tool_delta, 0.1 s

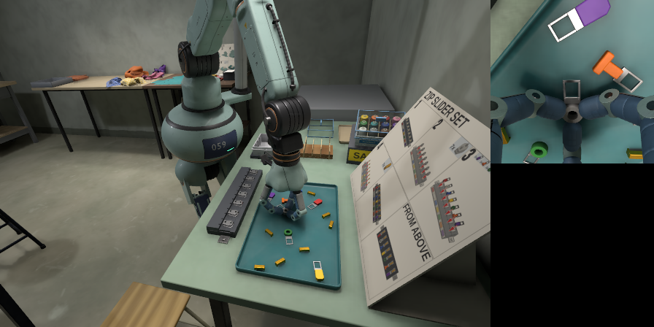R 69 424 503, 0 100 0, 100 0 -1, 14, tips 0 -15 132, 14 8 132, -13 7 132. Base. Camera 433, -4 48 88, 100 8 0

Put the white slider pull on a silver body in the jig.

R508494481500500514486t500502499i497498498m503499498 B500500500
